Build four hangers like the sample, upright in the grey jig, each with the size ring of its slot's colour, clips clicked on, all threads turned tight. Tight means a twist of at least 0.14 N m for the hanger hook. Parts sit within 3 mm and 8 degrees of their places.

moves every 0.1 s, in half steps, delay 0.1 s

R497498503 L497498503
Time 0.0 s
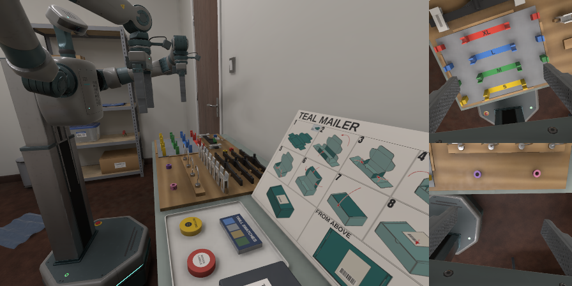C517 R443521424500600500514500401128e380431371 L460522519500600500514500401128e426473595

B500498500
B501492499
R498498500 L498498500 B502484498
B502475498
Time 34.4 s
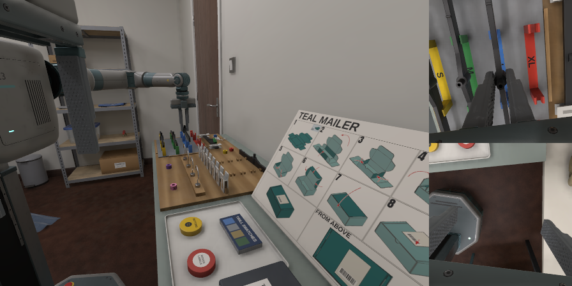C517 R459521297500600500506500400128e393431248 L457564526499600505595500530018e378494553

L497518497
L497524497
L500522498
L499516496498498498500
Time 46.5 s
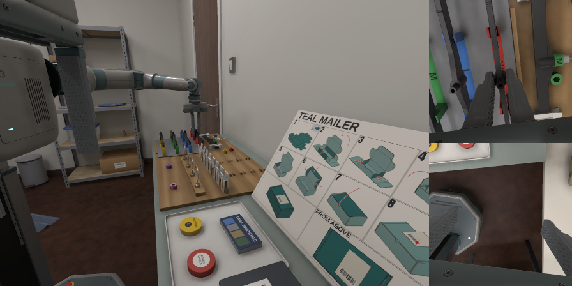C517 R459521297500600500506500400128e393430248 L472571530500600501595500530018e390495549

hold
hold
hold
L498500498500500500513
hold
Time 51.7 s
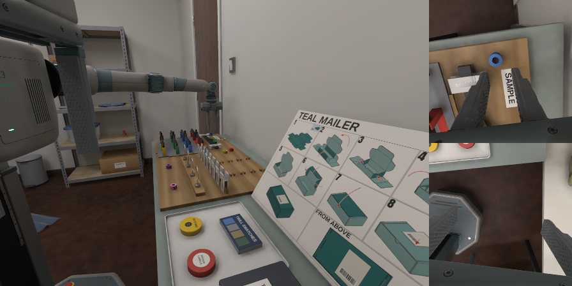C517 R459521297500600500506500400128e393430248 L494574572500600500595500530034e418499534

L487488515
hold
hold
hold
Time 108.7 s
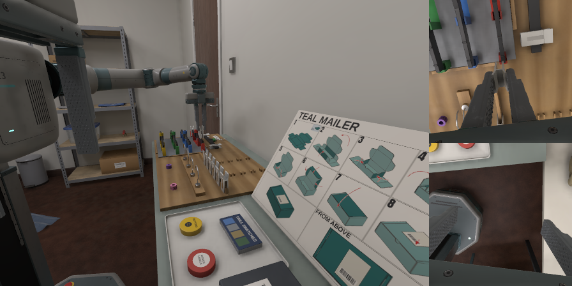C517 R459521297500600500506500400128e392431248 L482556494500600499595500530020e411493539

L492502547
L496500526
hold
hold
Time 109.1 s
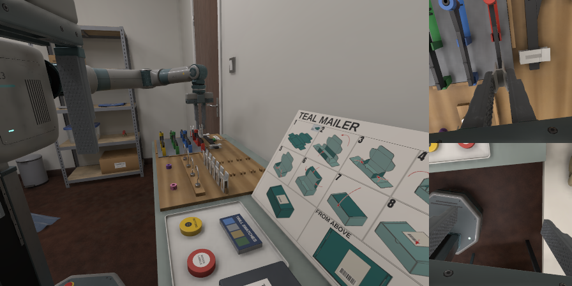C517 R459521297500600500506500400128e393431248 L481556502500600500595500531020e406493542

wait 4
L498498498
hold
hold
L498504498
L497512497
L497520497e504504499
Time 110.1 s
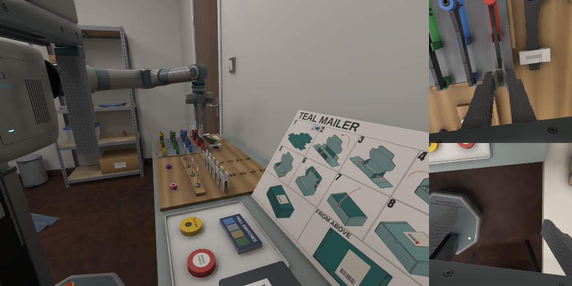C517 R459521297500600500506500400128e393431248 L481557502500600500595500531020e406493542

L498526498e504504499
L500532500
L498538500
L498542500
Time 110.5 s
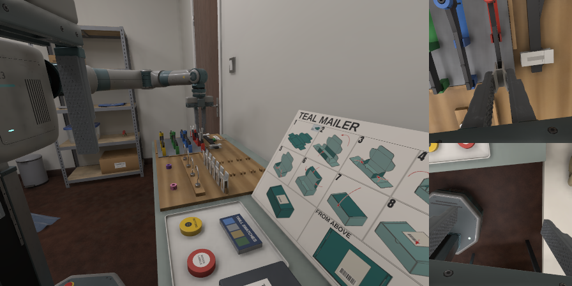C517 R459521297500600500506500400128e393431248 L481562502500600500595500531020e406494542

L498540500
L498534500
L498526498
L498522500
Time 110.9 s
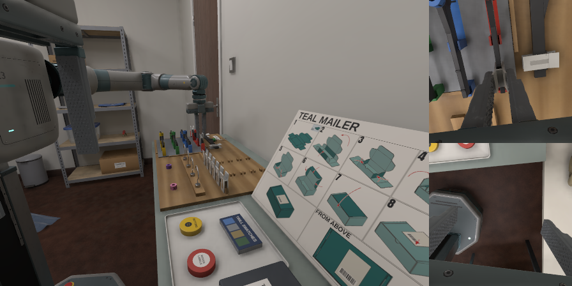C517 R459521297500600500506500400128e393431248 L481568502500600500595500531020e406497542

L496520501
L497522503
L495528503
L495530505
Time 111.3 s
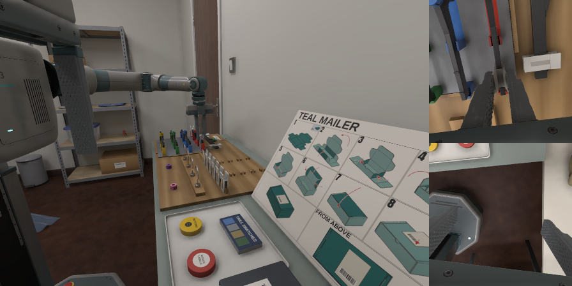C517 R459521296500600500506500400128e393431248 L481570502501600500595499531020e406498542

hold
hold
L497514503
L498504500500500502514
L498502500
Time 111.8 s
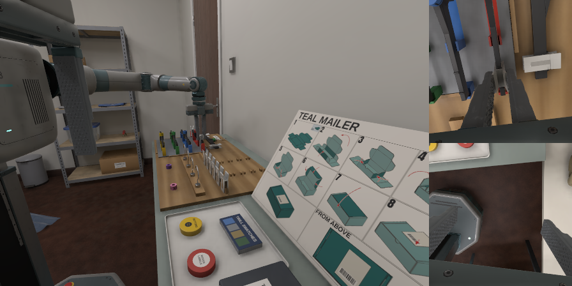C517 R459521296500600500506500400128e393431248 L481570502501600500595499531020e406498542

L500494500
hold
L495488497
L499476494
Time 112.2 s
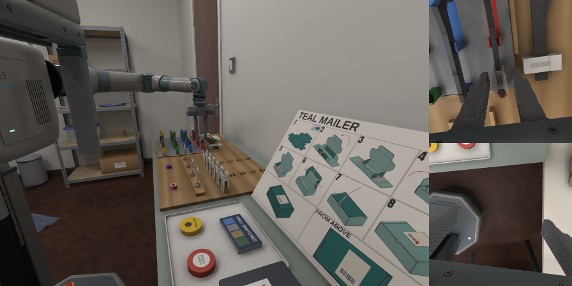C517 R460521297500600500506500400128e393431248 L481571502500600500595500531034e406498542

L501460487
L505444466
L507438439
L512450407e556478467
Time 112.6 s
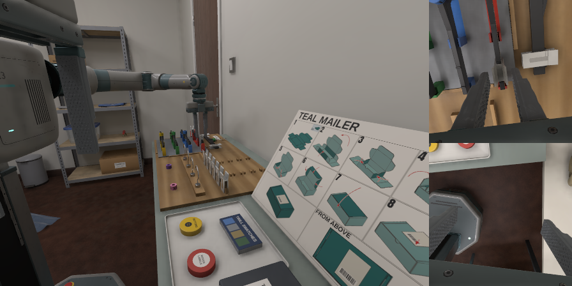C517 R459521297500600500506500400128e393431248 L482566500500600500595500531034e407497541

L515470386e570486455
L518492373500502500500e578494445
L519508368e580504439
L518514371e579506435
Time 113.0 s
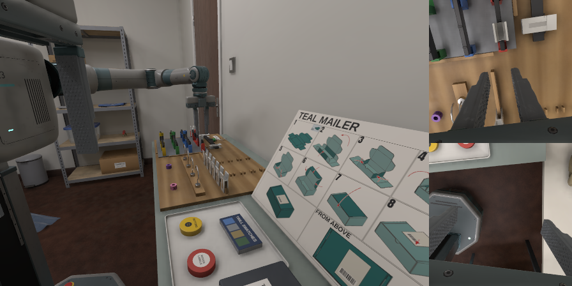C517 R459521297500600500506500400128e393431248 L484560483500600501595500530034e417494535

L515516378
L514514392
L512510409
L509508432
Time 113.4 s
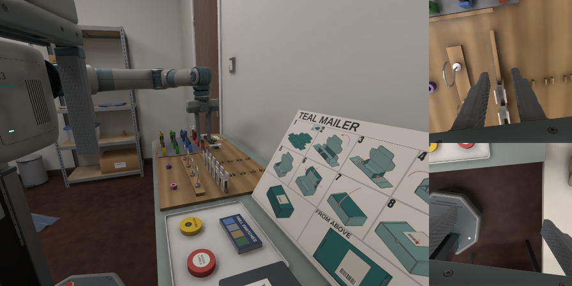C517 R459521297500600500506500400128e392431248 L487562462500600501595500530034e429495524

L506504454
L502502475
L500500490
L497500497
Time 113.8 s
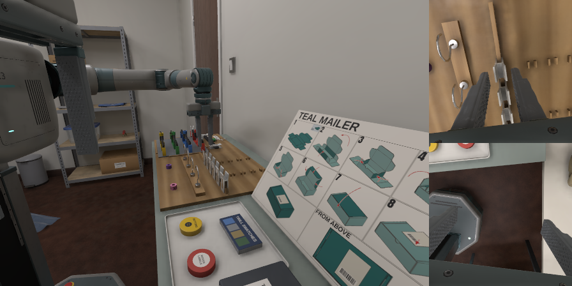C517 R459521296500600500506500400128e392431248 L489563453500600501595500530034e435496518

hold
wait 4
L499498504
hold
hold
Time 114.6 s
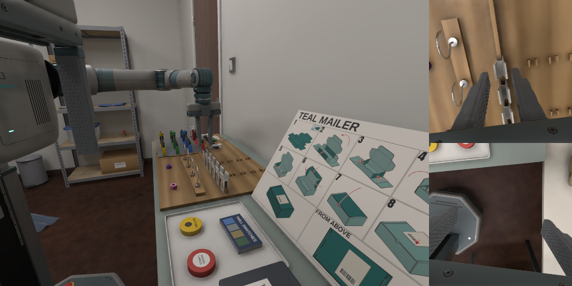C517 R459521296500600500506500400128e392431248 L489564452500600500595500530034e435496518

hold
hold
L496520501
L496538501
L496552501
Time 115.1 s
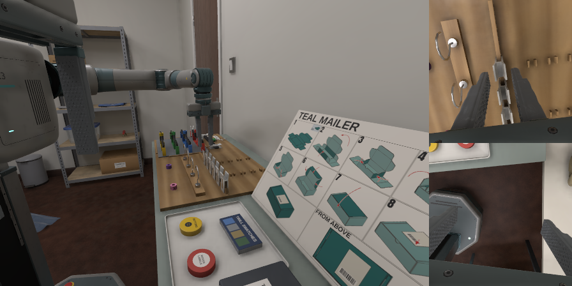C517 R459521296500600500506500400128e392431248 L489564453500600500595499530034e435496518

L498548500
L500536500
L498526500
hold
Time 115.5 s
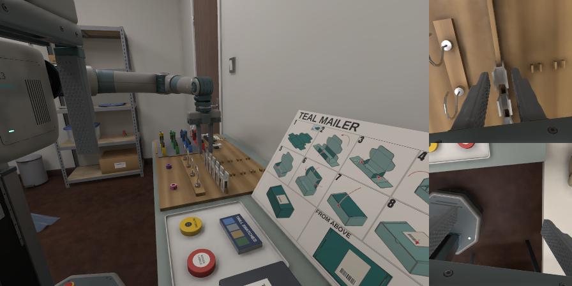C517 R459521297500600500506500400128e392431248 L489572453500600500595500530034e435500518

hold
hold
L498500500500500500467
hold
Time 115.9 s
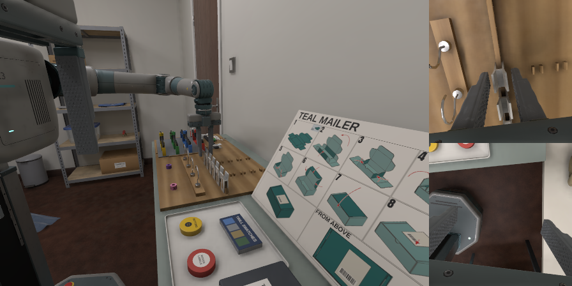C517 R459521296500600500506500400128e392431248 L489574453500600500595500530034e435501518

hold
hold
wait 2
L496480501
L497456503
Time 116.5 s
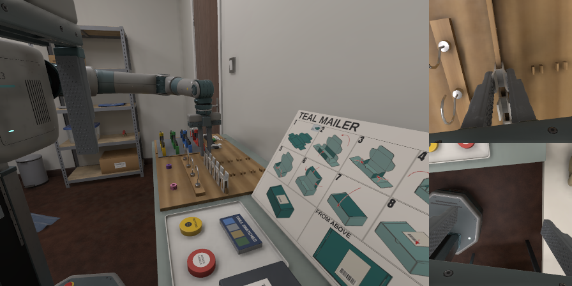C517 R459521297500600500506500400128e392431248 L489574453500600500595500530020e435501518

L495424507
L491404516e492448512
L481398541
L471404568
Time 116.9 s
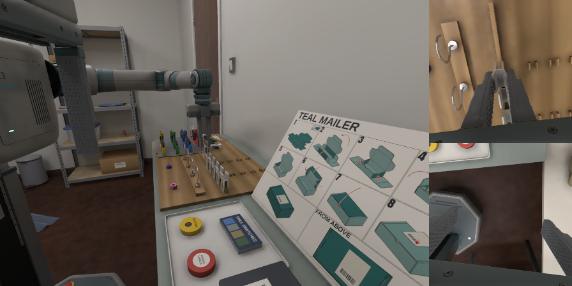C517 R459521296500600500506500400128e392431248 L488562454501600500595499530020e434497519

L459428598
L451454616
L447476627
L446490629
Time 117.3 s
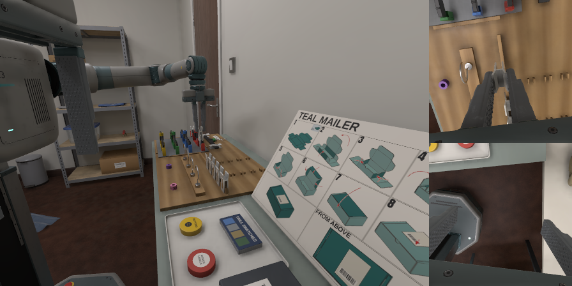C517 R459521296500600500506500400128e393431248 L482551470501600500595499530020e424490529

L447496629
L447498627
L447498627
L445498627e401498549
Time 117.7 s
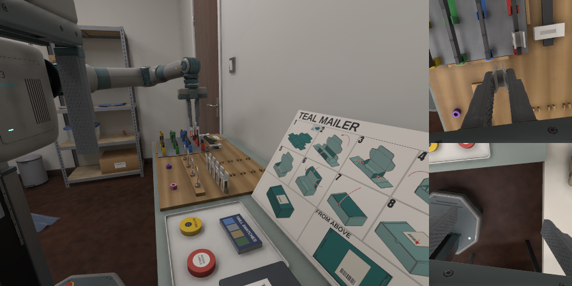C517 R459521297500600500506500400128e393431248 L474550491500600500595500530020e408491541

L445500627
L445498627
L447498629
L447498629
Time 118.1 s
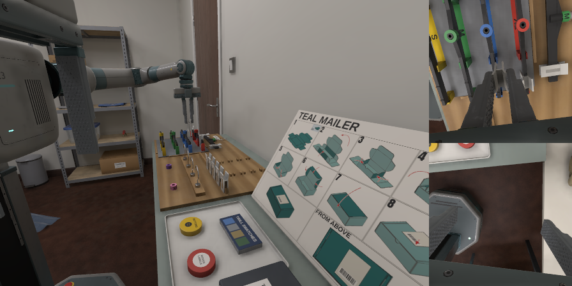C517 R459521297500600500506500400128e393431248 L465550513500600500595500530020e390491549

L447500627
L447500627
L448502623
L451506618
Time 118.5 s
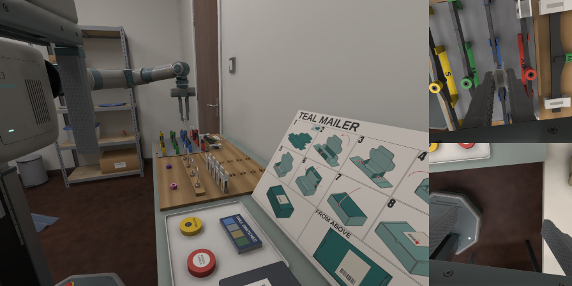C517 R459521297500600500506500400128e393431248 L456550534500600500595500530020e375492554

L455514601
L463522582
L476526555
L485528532
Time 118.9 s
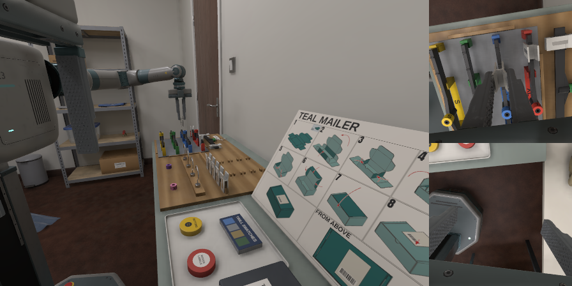C517 R459521297500600500506500400128e393431248 L449553551500600500595500530020e365493555

hold
L497508503
hold
hold
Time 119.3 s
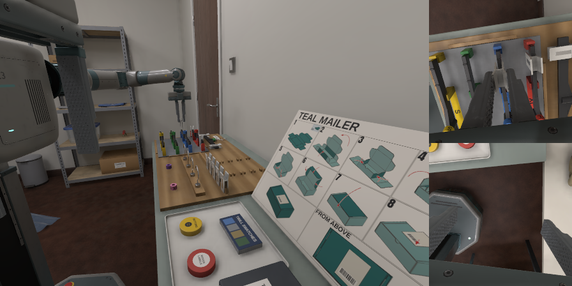C517 R459521297500600500506500400128e393431248 L448557554500600500595500530020e363494555

hold
hold
hold
L499496496
L499496494
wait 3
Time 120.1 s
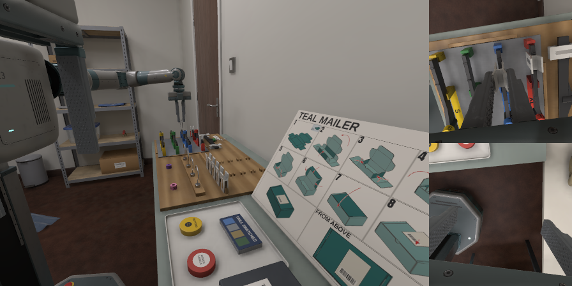C517 R459521297500600500506500400128e393431248 L448556553500600500595500530020e363494555

L498504498
L500512498
L498520498
L500526498
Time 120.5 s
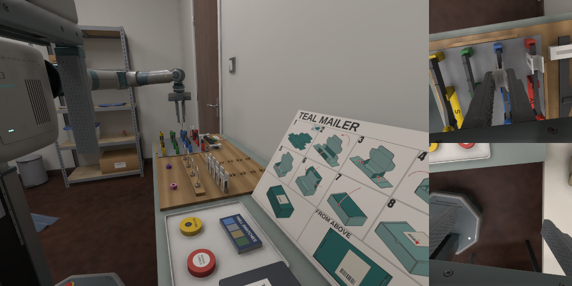C517 R459521297500600500506500400128e393431248 L448558553500600500595500530020e363494555

L498532498
L498538498
L498542498
L498540500
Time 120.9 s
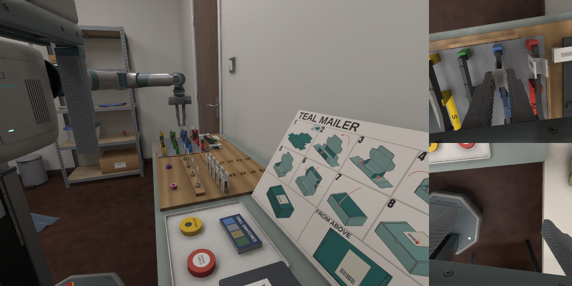C517 R459521297500600500506500400128e393431248 L448564553500600500595500530020e363495555

L500534500
L498526498
L498522498
L496520501
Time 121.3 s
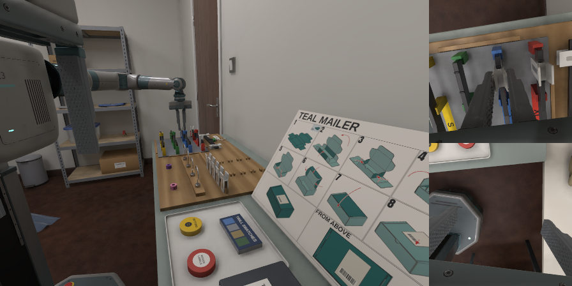C517 R459521297500600500506500400128e393431248 L448570553500600500595500530020e363496555

L494524501
L495530503
L495530503
hold
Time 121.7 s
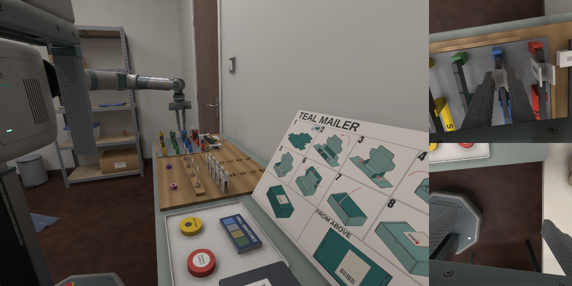C517 R459521296500600500506500400128e393431248 L448570553501600501595499530020e363496555

hold
hold
L496516501
L498504498498500502514
L498502498
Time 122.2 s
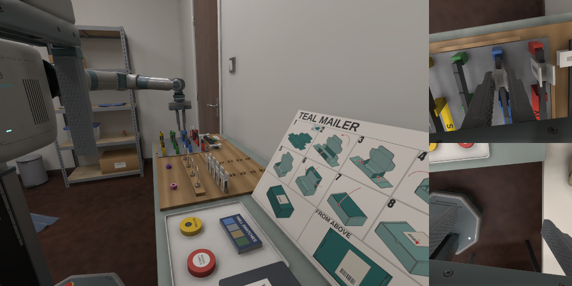C517 R459522296500600500506500400128e393431249 L448570553501600501595499530022e363496555

hold
hold
L497488497
L499476494
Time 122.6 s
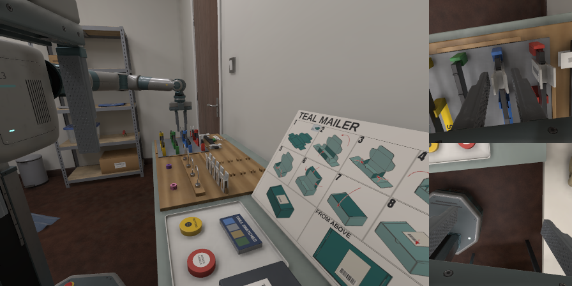C517 R459521297500600500506500400128e393431248 L448571553500600500595500530034e363496555

L503460487
L514446462
L522442435
Re505500503 L534452406e550488493
